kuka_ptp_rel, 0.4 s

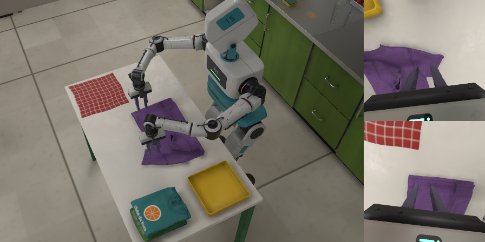R joints 82 36 -81 85 83 -94 -41, 522 -193 861, -1 0 -100, -100 0 1, 39. L joints 86 17 -83 57 85 -92 -57, 594 140 868, -1 -1 -100, 99 -11 -1, 39. Torso joints 314. Base. Camera 992 1272 2557, -29 -57 -77, -89 45 -1

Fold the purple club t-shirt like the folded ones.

R: PTP_REL {A1 -1.19, A2 -4.68, A3 -0.29, A4 -11.32, A5 -1.67, A6 2.58, A7 -6.63}
R: GRIP(33.6)
L: PTP_REL {A1 -0.89, A2 -12.34, A3 0.15, A4 -26.78, A5 -1.61, A6 3.32, A7 -8.74}
L: GRIP(32.7)
